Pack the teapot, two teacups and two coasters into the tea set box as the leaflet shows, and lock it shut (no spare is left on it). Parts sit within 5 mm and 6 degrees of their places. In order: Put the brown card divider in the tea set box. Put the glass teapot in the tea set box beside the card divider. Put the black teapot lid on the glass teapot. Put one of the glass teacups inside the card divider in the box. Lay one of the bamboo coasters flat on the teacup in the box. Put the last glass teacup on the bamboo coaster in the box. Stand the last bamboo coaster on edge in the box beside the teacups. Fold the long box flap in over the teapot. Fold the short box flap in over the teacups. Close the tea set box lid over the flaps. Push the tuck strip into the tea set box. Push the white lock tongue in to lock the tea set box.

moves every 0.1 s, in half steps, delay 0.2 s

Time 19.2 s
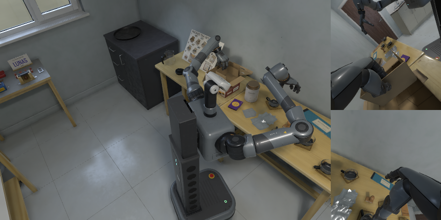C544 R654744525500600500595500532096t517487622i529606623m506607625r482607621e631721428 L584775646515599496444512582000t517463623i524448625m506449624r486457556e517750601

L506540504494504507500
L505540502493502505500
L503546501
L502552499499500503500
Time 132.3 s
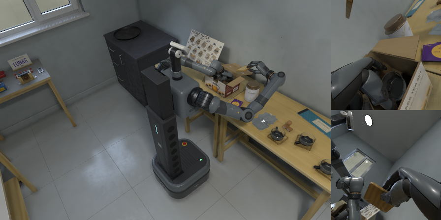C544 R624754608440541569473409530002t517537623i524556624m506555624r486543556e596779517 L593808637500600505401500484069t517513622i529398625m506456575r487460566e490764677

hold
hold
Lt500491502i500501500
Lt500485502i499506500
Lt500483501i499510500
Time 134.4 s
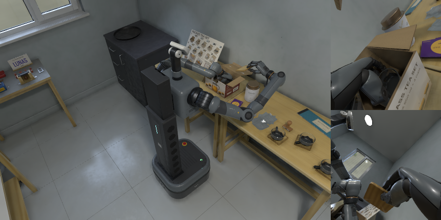C544 R624754608440541569473409530002t517537623i524556624m506555624r486543556e596779517 L593812637500600505401500484053t516500624i528405626m506456566r487459558e490766676

L502500495500506500500
Rt503521492 L502502495500506500500
L501504497t502489501i499509501m500499500r500499499
Lt501496501i500503501r500499500
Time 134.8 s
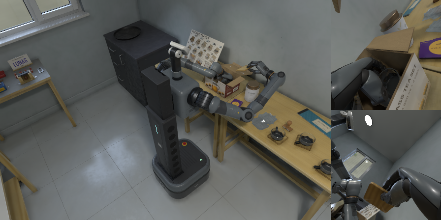C544 R624754608440541569473409530002t517537623i524556624m506555624r486543556e596779517 L594812637500600505401500487053t516500624i528405626m506456564r487458557e490766676

Lt500501500i500499500m500501500r500501500
Lt500501500m500501500r500501501
Lt500502500i500499500
Lt500502500i500499500
Lt500507499i500496499m500500502r500500501
Lt501509498i501494498m500500506r500501505
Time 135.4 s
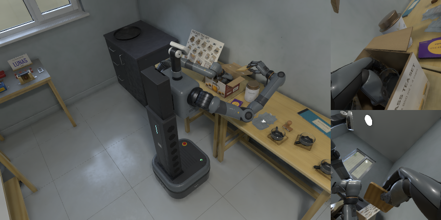C544 R624754608440541569473409530002t517537623i524556624m506555624r486543556e596779517 L594812636500600505401500488058t516503624i528402626m506456564r487458557e491766676

Lm500500508r500501505
Lr500501506
Li500498500m500500505r500500505
Lt500501500m500500504r500500504
hold
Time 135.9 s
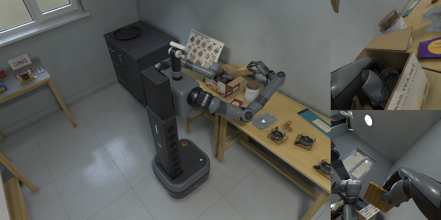C544 R624754608440541569473409530002t517537623i524556624m506555624r486543556e596779517 L594812636500600505401500488069t517512622i529396624m506457571r487459563e490766676

hold
hold
hold
hold
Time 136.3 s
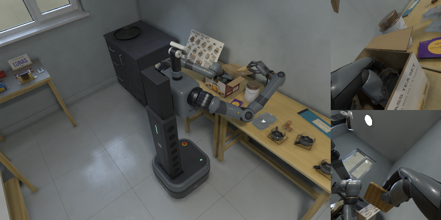C544 R624754608440541569473409530002t517537623i524556624m506555624r486543556e596779517 L594812636500600505401500488070t517513622i529395624m506457575r487459567e490766676

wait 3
L500498500
L500486500
L500472500
L500452500
L500434500e507464508
L500424500
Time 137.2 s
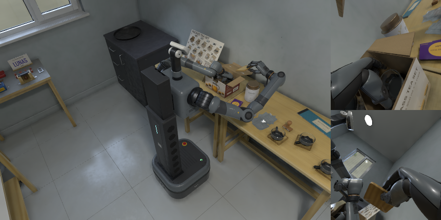C544 R624754608440541569473409530002t517537623i524556624m506555624r486543556e596779517 L594808636500600505401500488070t517513622i529395624m506457575r487459567e491765677

L500418500
L500426500
L500432500
L500452500
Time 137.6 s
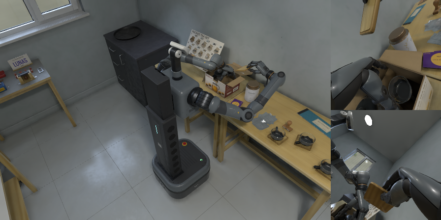C544 R624754608440541569473409530002t517537623i524556624m506555624r486543556e596779517 L594792636500600505401501488070t517513622i529395624m506457575r487459567e492758678

L500470500
L501486502
hold
hold
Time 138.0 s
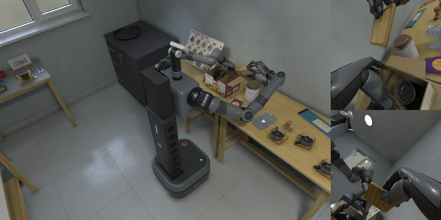C544 R624754608440541569473409530002t517537623i524556624m506555624r486543556e596779517 L594783636500600505401501489070t517513622i529395624m506457575r487459567e494753678

hold
L498496501497498499500
L499490503495494498500
L501480508488488496500
L502470510482482492500
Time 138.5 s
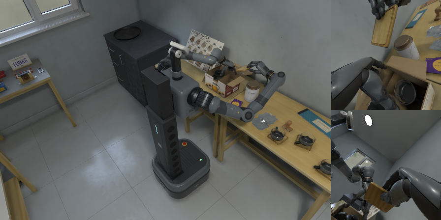C544 R624754608440541569473409530002t517537623i524556624m506555624r486543556e596779517 L594782636500600505401501488070t517513622i529395624m506457575r487459567e493753679

R496500506 L500464513479478491500
R488504513 L501462515477476489500e479494508
R477508525 L501462515475474490500e479494508
R468512535 L501460515475476490500e484504504
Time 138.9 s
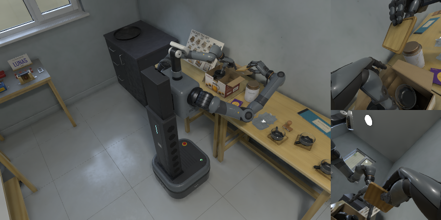C544 R624755609440541569473409530002t517537623i524556624m506555624r486543556e596779517 L595775638507599491404504473070t517513622i529395624m506457575r487459567e491753679

R463514544 L501462515475476490500e484506504
R458516548 L501462515475476490500
R456518548 L500466513477476489500
R458516548 L500468511481480490500
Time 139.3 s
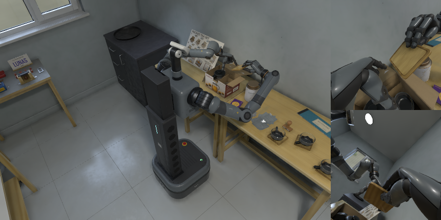C544 R617758617440541569473409530002t517537623i524556624m506555624r486543556e595782519 L595767641517595474411504455070t517513622i529395624m506457575r487459567e487753680

R459514545 L500478506487486494500
R465514538 L500486504492492496500
R474510527e495506508 L501494502495496498500
R485506516e499500503 L500498500
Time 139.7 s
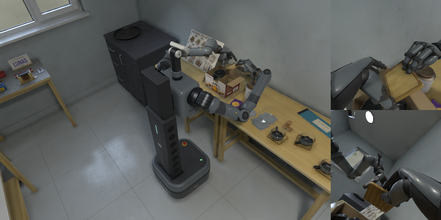C544 R607761627439541568473409530002t517537623i524556624m506555624r486543556e592786523 L596761643527590466418503443070t517513622i529395624m506457575r487459567e485753681

R494502507
hold
hold
L504508494501498502500
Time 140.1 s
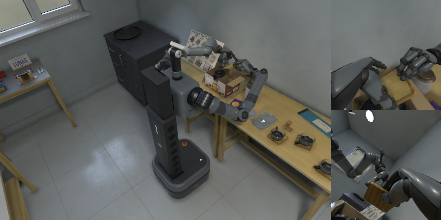C544 R605762630440541569473409530002t517537623i524556624m506555624r486543556e591787525 L596760643528589464418503443070t517513622i529395624m506457575r487459567e484754681

L508516488
L508518488501500502500
L505518492
L504516494
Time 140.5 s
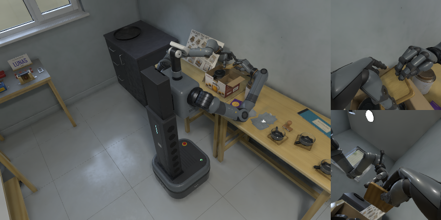C544 R605762630440541569473409530002t517537623i524556624m506555624r486543556e591787525 L596762642527590465419502442070t517513622i529395624m506457575r487459567e486754681

L504514494
L502508495
hold
hold
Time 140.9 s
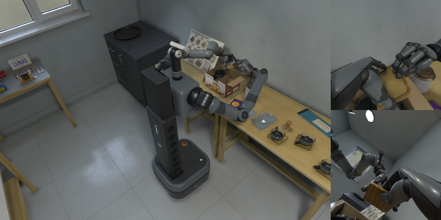C544 R605762630440541569473409530002t517537623i524556624m506555624r486543556e591787525 L598766640527590465418502442071t517513622i529395624m506457575r487459567e487756680

R498498501
hold
Lt501500500
L498498501502498499500i499507501
Li499509501
Lt500496501i500504501
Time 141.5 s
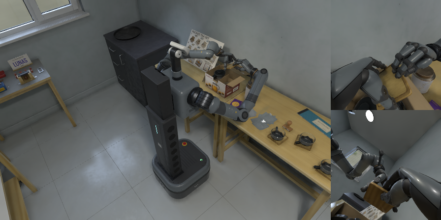C544 R605762630440541569473409530002t517537623i524556624m506555624r486543556e591787525 L598766640527590465418502442071t517513622i529395624m506457575r487459567e487756680

Lt499490503i500505502m500500499r500500499
Lt499486504i500508503m500500497r500500497
Lt500489503i500510503
Lt501490503i499513503m500500497r500500497
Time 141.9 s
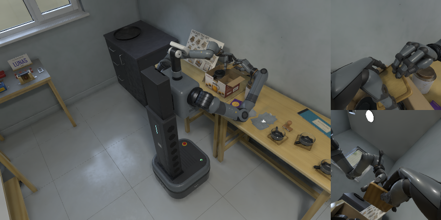C544 R605762630440541569472409530002t517537623i524556624m506555624r486543556e591787525 L598766640527590466419502441069t517513622i529398624m506457575r487459566e487756680

Li499513502m500500497r500500497
L500500500m500500497
Li499511502m500500497r500500497
hold
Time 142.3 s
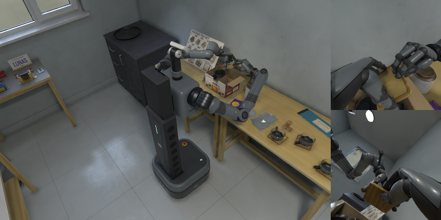C544 R605762630440541569473409530002t517537623i524556624m506555624r486543556e591787525 L598766640528590466419503441068t516511622i529398625m506457571r487459563e487756680

Lm500500497r500500497
hold
hold
R500500500t502511497i500494498m500495498 Lm500500497r500499498
Rt499500500i500499500m500499500
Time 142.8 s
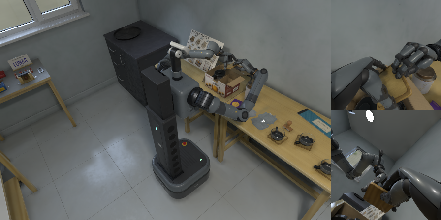C544 R605762630440541569472409530002t517537623i524556624m506555624r486543556e591787525 L598766640527590466419502441068t516512622i529399625m506456566r487459558e487756680

Rt500499500i500501500m500501500
Rt500499500i500502500m500502500 Lm500499499r500498499
Rt500499499i500502499m500502499
Rt500498500i500503500m500503500
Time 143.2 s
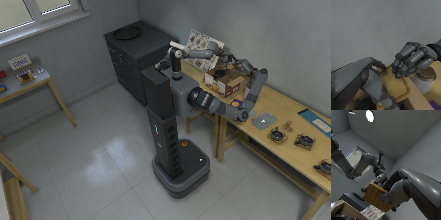C544 R605762630440541569473409530005t517535624i524557625m506556625r486543556e591787525 L598766640527590466419502441068t516512622i529399625m506456564r487458557e487756680

Rt500491500i501508500m500509500r500499504
Rt500492500r500499505
Rr500499505
Rt500498500r500499505
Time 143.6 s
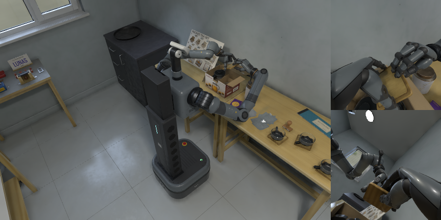C544 R605762630440541569473409530017t517530624i525563624m506563625r487542558e591787525 L598766640527590466419503441068t516512622i529399625m506455563r486457556e487756680

Rm500501500r500499505
Ri500501500r500499504
hold
Rr500500501
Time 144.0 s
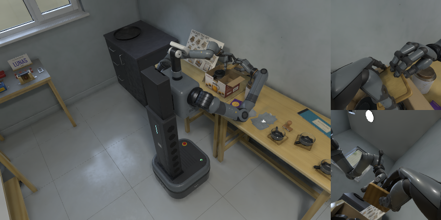C544 R605762630440541569473409530024t517526624i525567624m506567625r487541565e591787525 L598766640527590466419503441068t516512622i529399625m506455563r486457556e487756680

hold
Lt500495501i500504500
Lt500503498i501494498m500501512r501503511
Lt499501498i500496498
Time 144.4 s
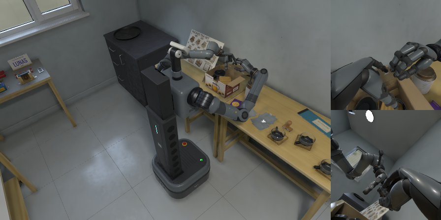C544 R605762630440541569473409530025t517526624i525567624m506567625r487540566e591787525 L598766640527590466419503441053t517502625i528409627m506455563r486457556e487756680

hold
Rt500499500i500501500m500501500 Lt500499500i500502500m500499502r500500502
R496500501497500497500t500495500i500505500m500505500 L495496504i500501500m500499500r500500501
R492502503493500494500 L492490512i500499500
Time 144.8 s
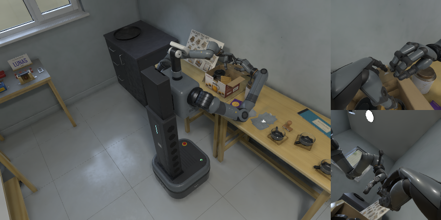C544 R605762630440541569473409530025t517526624i525567624m506567625r487540566e591787525 L598766640527590466419503441054t517502623i528406625m506457575r487460567e487756680

R486504507487498488500 L481482524i500499500
R477506513478498480500 L472472538t500502500i500498500
R470508517471498473500 L457470546501502502500t500508499i501493500
R466510519469498469500 L443474547503506503500t500511498i501489499
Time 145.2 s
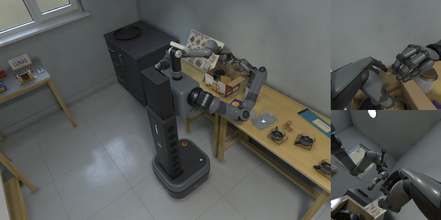C544 R603764631442550565466413537034t516522624i526572624m506572625r487540566e593785524 L595763644527590466419503441054t517501624i528406625m506456574r487460567e484755681

R466512519467498468500 L433478548507508506500t500509498
R466516519467500468500 L428482548507508506500
R466518519467498469500e523448511 L426484547507508508500
R465522520470498471500 L427486544507510508500
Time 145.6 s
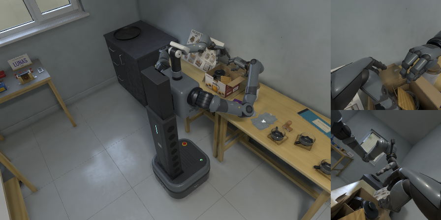C544 R596767635456575549448434554034t516521624i526572624m506572625r487540566e598777524 L582757654524592468417502445069t517512622i529396624m506456574r487460567e472751683

R466526519470498471500 L431486545507508506500
R468530518470498471500 L436488541505508507500
R468534518471498473500 L450490531505506507500
R468538518471498473500 L467494521503504503500e464474488
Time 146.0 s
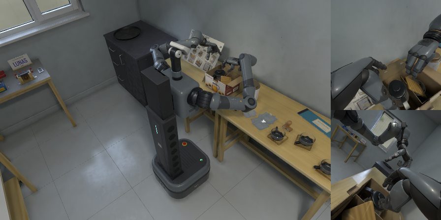C544 R589773638474592528435461566034t516521624i526572624m506572625r487540566e602767528 L566755664518594471413501450070t517513622i529396624m506456574r487460567e454744682

R472536517473498474500 L485496510501502502500
R476532515476500477500 L495498504
R481526511483500483500
R488516507490500489500
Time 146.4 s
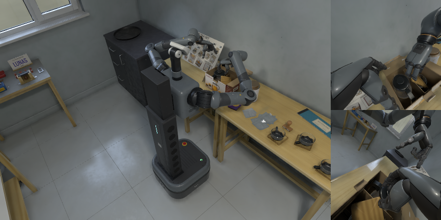C544 R584781641492599508429489570034t516521624i526572624m506572625r487540566e602760537 L560753667515595472412500453070t517513622i529396624m506456574r487460567e446739679

R492508503493498494500
hold
R500500500500500500500
hold
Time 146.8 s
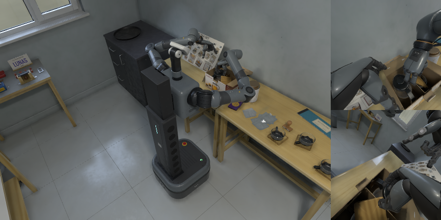C544 R581784642500600499428501570034t516521624i526572624m506572625r487540566e602757542 L560753667515595472412500453070t517513622i529396624m506456574r487460567e446739680

hold
R499510498
R497524497
R497534497
R499534496503502501500
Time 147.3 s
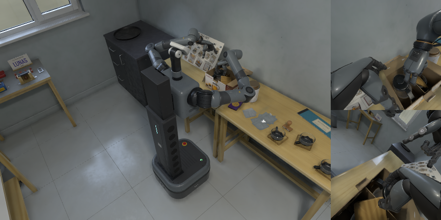C544 R582785642500600500429500570034t516521624i526572624m506572625r487540566e602758541 L560753667515595472412500453070t517513622i529396624m506456574r487460567e446739680

R500528496
R502522495
R507516495
R509512495
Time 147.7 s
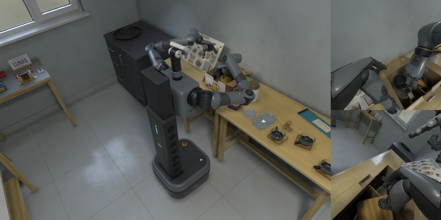C544 R581792641499600501429499571034t516521624i526572624m506572625r487540566e601762539 L560753667515595472412500453070t517513622i529396624m506456574r487460567e446739680

R511504496
R513502495t500503500m500499500
R516500492499500498500t500502500
R516500492497502499500t501506499i500498500m500498499
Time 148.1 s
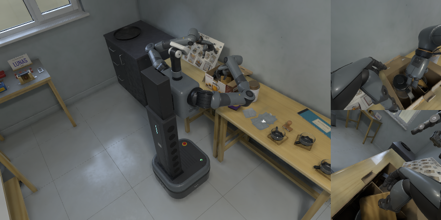C544 R583795640499600501429499571034t516521624i526572624m506572625r487540566e601763538 L560753667515595472412500453070t517513622i529396624m506456574r487460567e446739680

R519498493497504499500t500501500i500501500m500499500
R521498492497506497500i500499500e505484492
R522498490496508495500t500503500m500498500e505486492
R522498490497508497500t500499500i500501500m500499500e504492492
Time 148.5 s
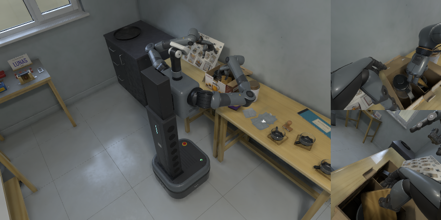C544 R587795639500600500430500572029t517525623i526571624m506570624r487540566e602762537 L560753667515595472412500453070t517513622i529396624m506456574r487460567e446739680

R523500492497504497500t500504500i500496500m500495500
R523500492t500504500
R521502492499502498500t500504500m500495500
R521502492500502500500t500504500i500496500m500495500
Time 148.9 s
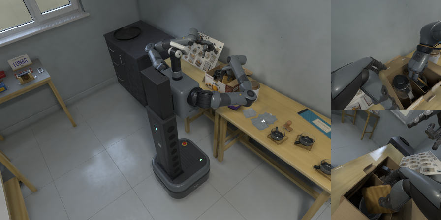C544 R592794637503600497434504575028t517526623i526571624m506569625r487540566e603760535 L560753667515595472412500453070t517513622i529396624m506456574r487460567e446739680

R515502494t500504500i500496500m500495500
R506502500i500496500m500495500
R501500504t500504500i500496500m500495500
Rt500504500i500496500m500495500
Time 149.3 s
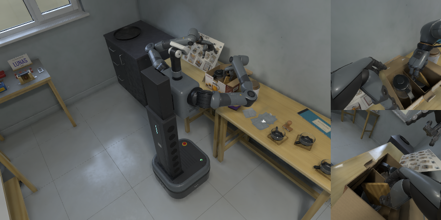C544 R595795635503600497434505575018t517530624i525567624m506563625r487540566e603760534 L560753667515595472412500453070t517513622i529396624m506456574r487460567e446739680

Rt500504500i500496500m500495500
Rt500504500i500496500m500495500
Rt500499500i500496500m500499500
Ri500495500m500500499
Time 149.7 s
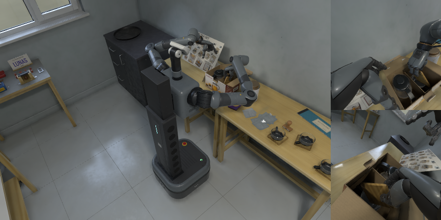C544 R596795636503600497434505575008t517535624i525562624m506557625r487540566e603760534 L560754667515595472412500453070t517513622i529396624m506456574r487460567e446739680

Ri500495500
Rt500502499i500498500m500499499
Rt500507498i500499499m500497499
Rt501511497i500498498m500495498r500500497
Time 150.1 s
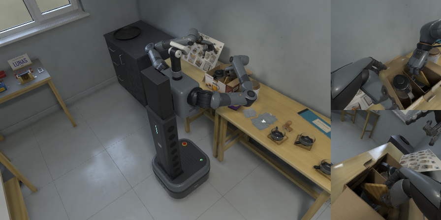C544 R596795636503600497434505575007t517533624i524557625m506556625r487540566e603760534 L560753667515595472412500453070t517513622i529396624m506456574r487460567e446739680

Rt501513496i500496498m500494498
R500490500t502518494i499491497m500491496r500500497
R500476500t503522492i499488496m500489495r500500497
R500458500t503522491m500489494r500500497
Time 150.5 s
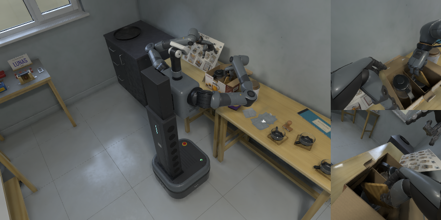C544 R596795636503600497434505575004t517536623i524557624m506555624r487541564e603760534 L560753667515595472412500453070t517513622i529396624m506456574r487460567e446739680

R499442498
R499428498r500500497
R500422500
R500426500
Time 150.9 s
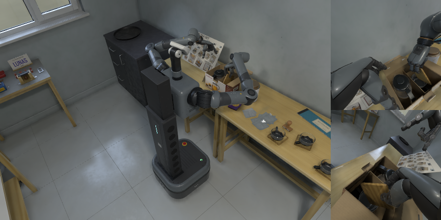C544 R596787636503600497434505575002t517537623i524557625m506555624r487541561e603756535 L560753667515595472412500453070t517513622i529396624m506456574r487460567e446739680

R499432498503502503500i499488495r500501498
R500444496510504505500
R503456490517508506500e506496470
R504472488525510510500r500501499e505514451
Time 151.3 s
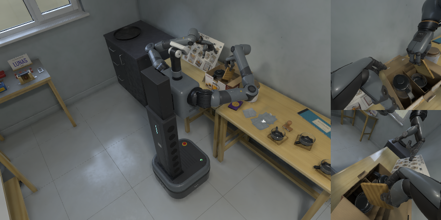C544 R596771636502600498435503576002t517537623i524557625m506555624r487541558e604750537 L560754667515595472412500453070t517513622i529396624m506456574r487460567e446739680

R503486486533512513500e502532437
R503496484536514517500 L505500496501498502500
R502500482539516518500 L514498491502496506500
R503502484539516518500 L530494478503494509500
